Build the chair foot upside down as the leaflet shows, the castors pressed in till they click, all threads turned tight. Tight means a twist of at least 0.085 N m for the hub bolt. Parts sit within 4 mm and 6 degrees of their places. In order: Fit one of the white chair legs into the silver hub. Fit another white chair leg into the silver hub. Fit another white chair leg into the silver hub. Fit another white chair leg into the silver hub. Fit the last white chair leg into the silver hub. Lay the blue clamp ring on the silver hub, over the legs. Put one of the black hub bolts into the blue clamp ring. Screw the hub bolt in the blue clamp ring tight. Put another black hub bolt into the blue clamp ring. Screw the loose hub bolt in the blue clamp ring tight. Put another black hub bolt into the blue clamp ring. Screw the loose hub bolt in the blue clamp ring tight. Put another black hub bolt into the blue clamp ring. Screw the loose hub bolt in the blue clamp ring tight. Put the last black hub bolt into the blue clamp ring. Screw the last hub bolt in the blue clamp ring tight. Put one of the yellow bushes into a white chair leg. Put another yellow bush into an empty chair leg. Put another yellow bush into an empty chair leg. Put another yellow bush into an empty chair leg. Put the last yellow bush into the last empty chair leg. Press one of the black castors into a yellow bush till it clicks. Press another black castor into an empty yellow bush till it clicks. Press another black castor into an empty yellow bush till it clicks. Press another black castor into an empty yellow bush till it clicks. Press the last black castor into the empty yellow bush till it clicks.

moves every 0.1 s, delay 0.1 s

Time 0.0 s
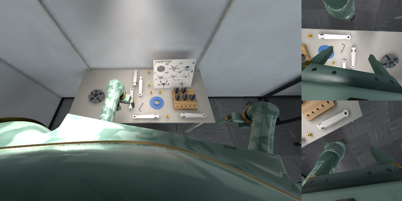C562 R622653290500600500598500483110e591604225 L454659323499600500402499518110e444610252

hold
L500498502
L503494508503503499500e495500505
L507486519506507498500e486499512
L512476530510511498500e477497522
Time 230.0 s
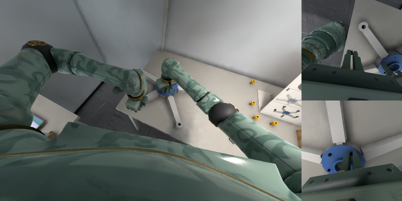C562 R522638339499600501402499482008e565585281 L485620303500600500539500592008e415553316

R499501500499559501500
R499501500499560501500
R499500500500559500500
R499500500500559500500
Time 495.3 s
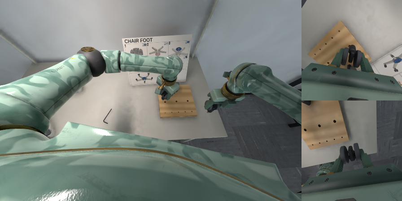C562 R576612302500600498600500506046e627562252 L519625324499600498450501586046e448560318

L494500496500554499500
L494499496500554499500
L494499496500554499500
L494499495500554499500
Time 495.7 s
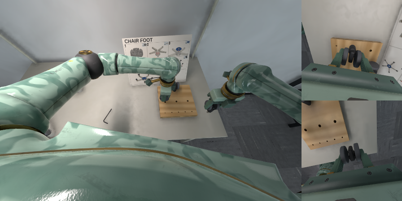C562 R575612302500600498600500506046e627562252 L517625323499600498517502599046e446562317

L494499495500555499500e492510496
L494499495501555499500
L494500495500554499500
L494499496500554499500
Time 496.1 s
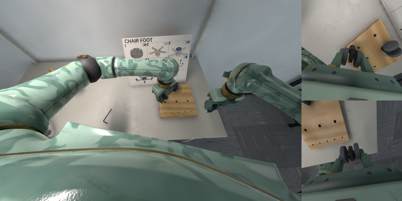C562 R575612302500600498600500506046e627562252 L514625321499600499588501548046e442566315

L494499496500555499500
L494499496501555499500
L494499496501554499500
L494500495500554499500
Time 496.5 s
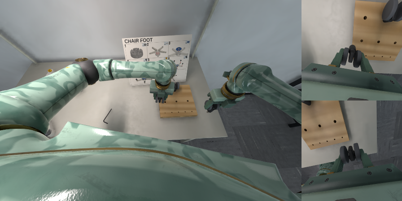C562 R575612302500600498600500506046e627562252 L512625319500600500596500471046e439568314

L494500495500554500500
L494499495500554500500e495508495
L494499496500554499500
L494499495500552499500
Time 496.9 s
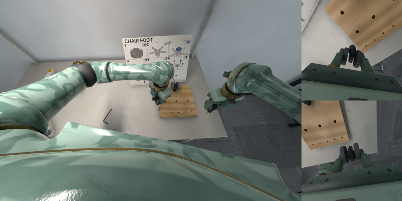C562 R576612302500600498600500506046e627562252 L509625317500600500555500416046e438570313

L495499496501549500500
L496499497501538500500
L497499498500525500500
L499499499500513500500
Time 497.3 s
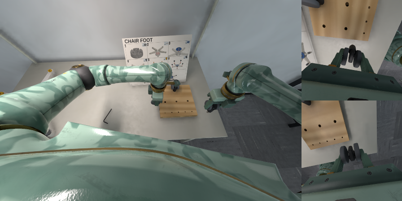C562 R575612302500600498600500506046e626562252 L507625316500600500486500401046e435572312

L500500499
hold
L500500499500500500500
hold
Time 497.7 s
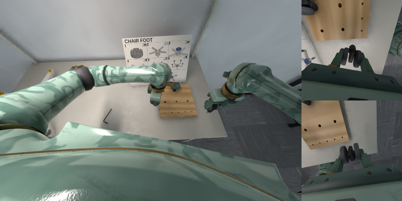C562 R575612302500600498600500506046e627562252 L507625316500600500478500402046e435572311

hold
L500499500 B501505506
B502513518
B502523531
B503533544
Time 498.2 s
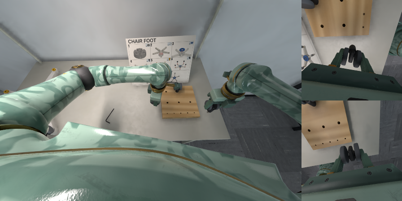C562 R575613302500600498600500506046e627562251 L507625316500600500478500402046e436572312

L497499500 B504541555
B504547564
B503553571
B504557576
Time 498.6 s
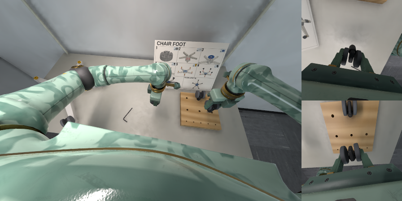C562 R575613302500600498600500506046e626562252 L507625316500600500478500402046e435572311

B504559580
B504559579
B504556575
B504553571
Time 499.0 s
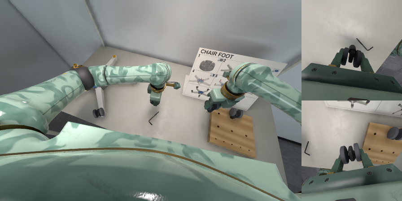C562 R576612302501600497600500506046e627562252 L507625316500600500478500402046e435572311

B503547563
B503540553
B503531542
B503522530
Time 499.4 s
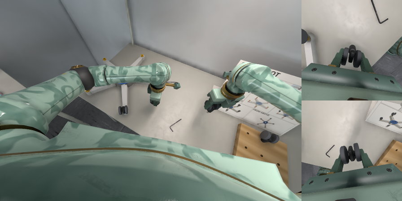C562 R576612302501600498600499506046e627562252 L507625316500600500478500402046e436572311

R502500499 B501512517
B501505507
B503504506
B507507512
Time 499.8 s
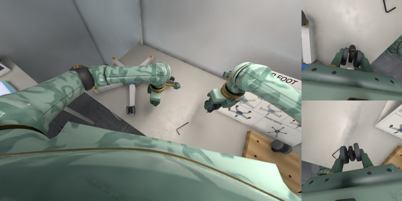C562 R575612302500600498600500506046e626562253 L507624316500600500478500402046e435572312

B511511521
B515515528
B518518535
B520522540
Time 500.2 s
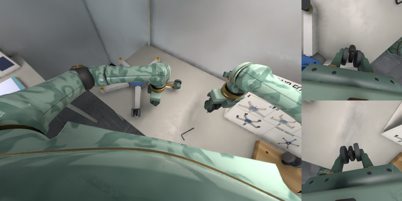C562 R576612302500600498600500506046e626562252 L507625316500600500478500402046e435572312

B523525546
B525528551
B527529554
B528531556
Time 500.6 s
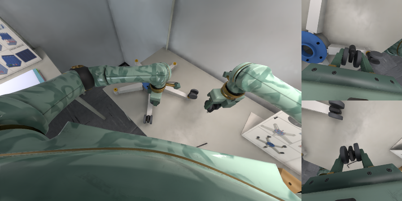C562 R576612302500600498600500506046e627562252 L507625316500600500478500402046e435572311

B529532558
B529532558
B530533559
B529532557
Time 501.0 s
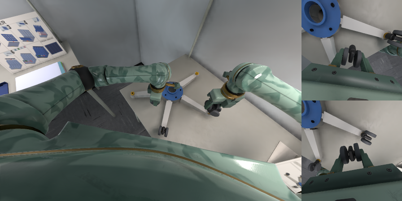C562 R575612302500600498600500506046e626562252 L507625316500600500478500402046e435572312

B527531555
B525528551
B523525546
B521523541
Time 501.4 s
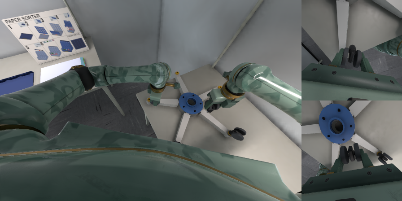C562 R576612302501600498600500506046e628562248 L507625316500600500478500402046e438572311

B518520536
B515516530
B512512523
B509509516
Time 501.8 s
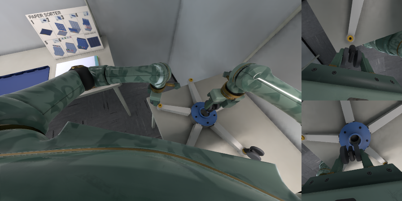C562 R576612302501600497600500506046e628562250 L507625316500600500478500402046e437572311

B504504508
hold
hold
hold
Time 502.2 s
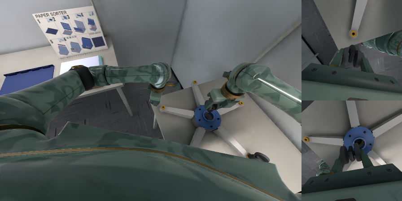C562 R576612302500600498600500506046e627562252 L507625316500600500478500402046e435572312

hold
hold
hold
L500500499
